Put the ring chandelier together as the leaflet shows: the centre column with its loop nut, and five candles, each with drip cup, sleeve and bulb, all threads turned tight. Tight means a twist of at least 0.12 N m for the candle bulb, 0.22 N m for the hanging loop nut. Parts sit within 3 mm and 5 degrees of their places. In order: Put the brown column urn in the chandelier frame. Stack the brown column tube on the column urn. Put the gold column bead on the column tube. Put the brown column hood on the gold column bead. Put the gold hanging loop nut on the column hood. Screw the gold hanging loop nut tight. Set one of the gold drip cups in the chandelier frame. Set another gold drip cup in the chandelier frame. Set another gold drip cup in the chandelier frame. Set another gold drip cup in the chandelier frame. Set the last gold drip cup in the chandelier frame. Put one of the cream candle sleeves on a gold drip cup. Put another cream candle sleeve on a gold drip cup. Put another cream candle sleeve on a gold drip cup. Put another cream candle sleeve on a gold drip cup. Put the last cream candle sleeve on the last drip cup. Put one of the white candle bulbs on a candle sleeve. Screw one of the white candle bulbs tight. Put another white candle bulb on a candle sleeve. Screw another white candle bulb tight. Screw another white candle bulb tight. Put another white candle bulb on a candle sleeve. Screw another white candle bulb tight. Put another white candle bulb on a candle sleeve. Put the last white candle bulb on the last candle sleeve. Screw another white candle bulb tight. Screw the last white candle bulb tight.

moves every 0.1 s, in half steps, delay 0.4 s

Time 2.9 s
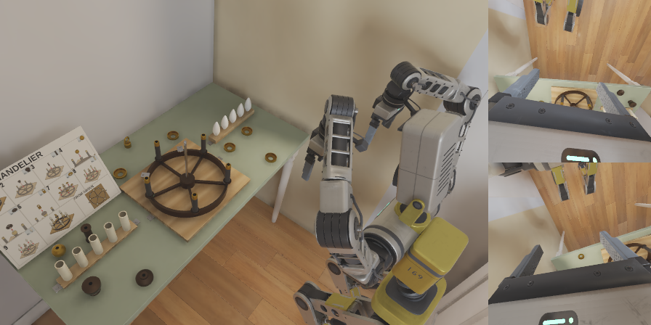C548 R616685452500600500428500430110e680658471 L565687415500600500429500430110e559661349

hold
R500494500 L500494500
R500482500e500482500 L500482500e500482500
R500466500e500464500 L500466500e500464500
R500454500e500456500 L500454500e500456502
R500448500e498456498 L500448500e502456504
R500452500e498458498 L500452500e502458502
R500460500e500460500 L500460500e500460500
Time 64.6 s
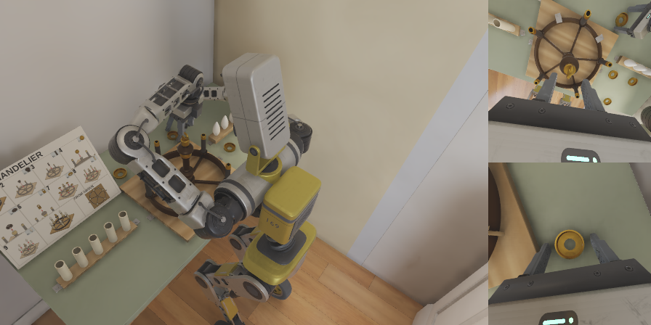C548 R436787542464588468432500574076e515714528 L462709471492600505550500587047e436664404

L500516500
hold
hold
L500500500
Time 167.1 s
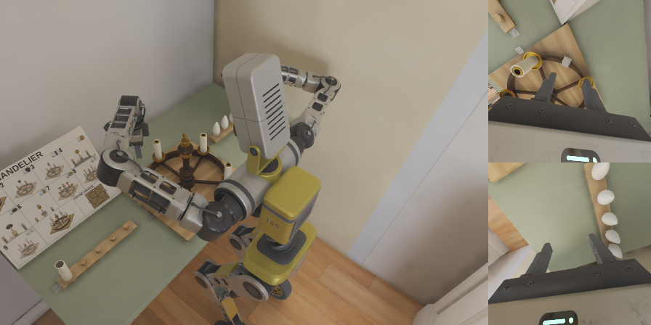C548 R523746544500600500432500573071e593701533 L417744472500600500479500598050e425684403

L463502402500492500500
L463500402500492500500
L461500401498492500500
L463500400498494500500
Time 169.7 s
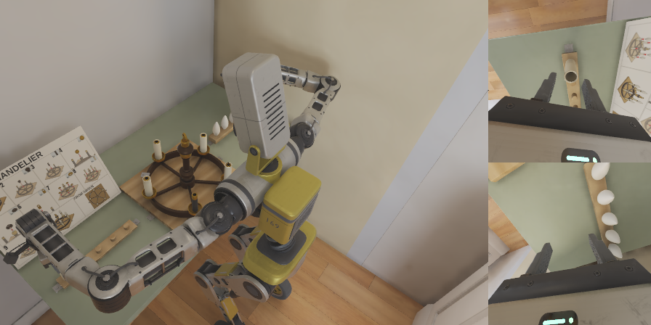C548 R523746544500600500432500573071e593701533 L377760369500600500446500584050e437704329

L498536502
L500520500
hold
hold
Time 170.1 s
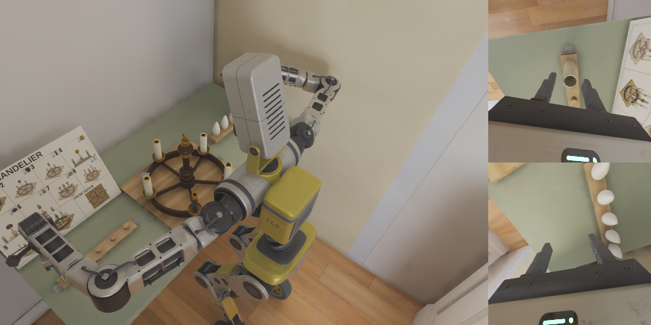C548 R523746544500600500432500573071e593701533 L376766370500600500446500584050e436704329

hold
R500500500500500500485 L500500500500500500460
L500500500500500500460
L500500500500500500465
hold
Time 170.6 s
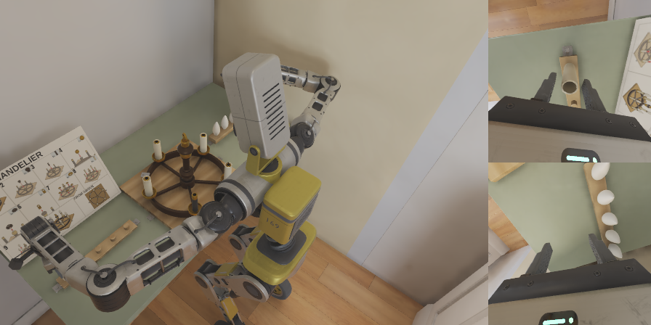C548 R523746544500600500432500573071e593701533 L376769370500600500446500584050e436705330

R486504499 L502484502
R462510499 L504456504
R438514499 L519440517
R416516500 L545436541
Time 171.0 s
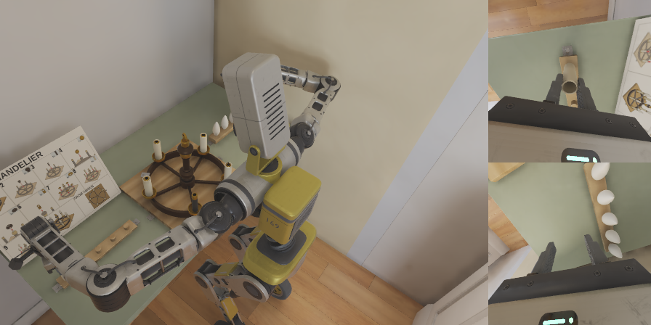C548 R523746544500600500432500573056e593701533 L376769370500600500446500584027e436705330

R404520499 L564440555
R400520497e401466515 L573446559e504488498
R406522497e406474509 L577452561
R418528500 L579458562
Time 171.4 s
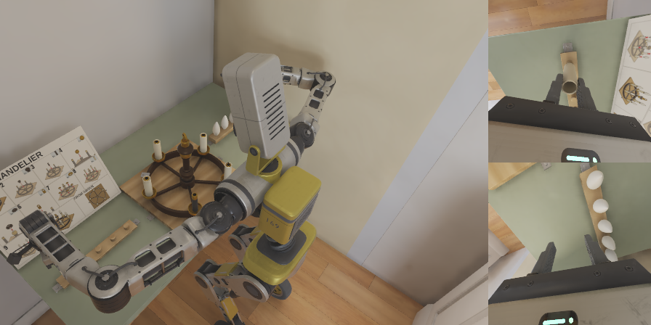C548 R515748544501600500432500573056e586697536 L378761371499600500446499584027e437704328

R442534500 L585466562
R474534500 L587470562
R496524500 L589472562
R502512500 L591474564
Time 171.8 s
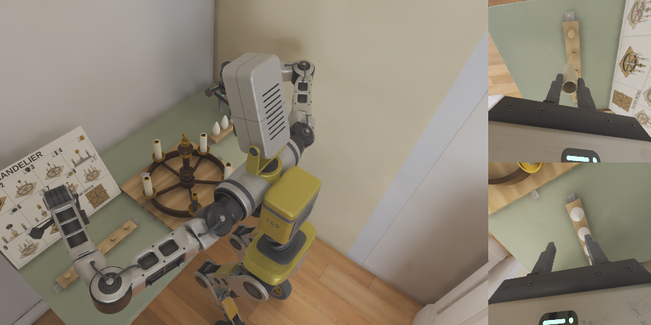C548 R494752544501600500432500573056e565690539 L393749384499600500446499584027e438702327

R500504502 L591476562
R500502502 L591478560e479456542
L593478559e479448548
L594478557e480446556
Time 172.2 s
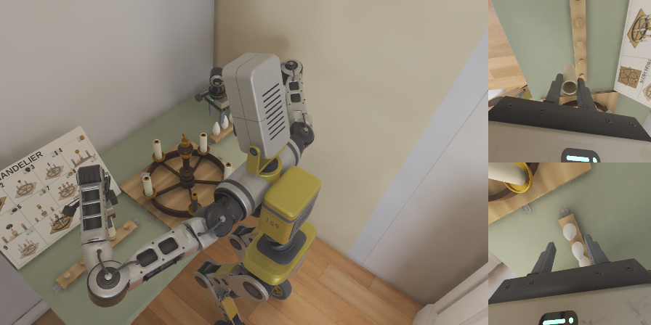C548 R486759543501600500432500573056e557691540 L412742398499600500446500584027e435699330

L594480555e483444563
L596480555e487438571
L596480555
L598482553
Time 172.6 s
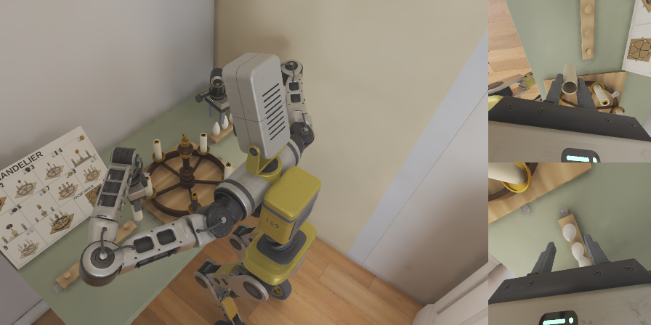C548 R486760544500600500432500573056e557691540 L432737411499600500446500584027e431690339

L596482551
L592484551
L571496541
L538514521
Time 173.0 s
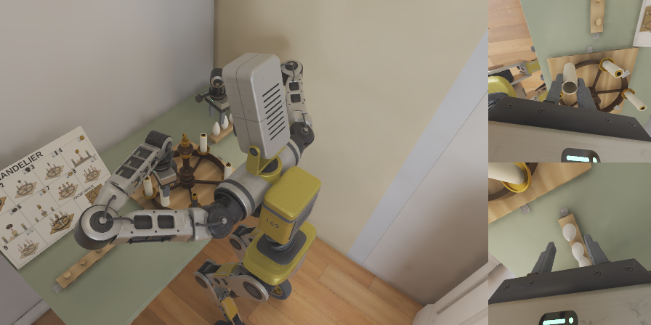C548 R486760544500600500432500573056e557691540 L452732422499600500446500584027e428676355

L513520507
L502516502
L502510502
hold
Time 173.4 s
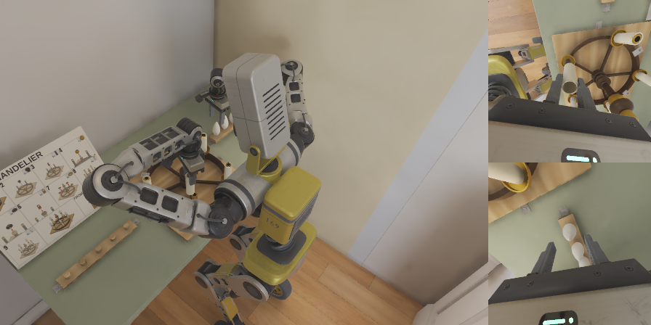C548 R486760544500600500432500573056e557691540 L471729433499600500446500584027e430665374

L500502500
hold
hold
hold
